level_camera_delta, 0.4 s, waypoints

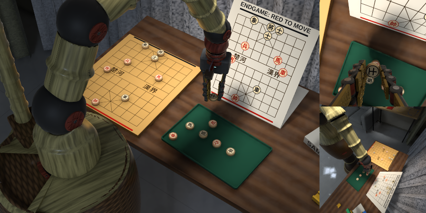R 140 1314 1222, 0 100 -1, 96 -1 -28, 27. Base. Camera 1449, -2 75 67, 100 3 0

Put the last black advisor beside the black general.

R443499611501436501473 B500500500
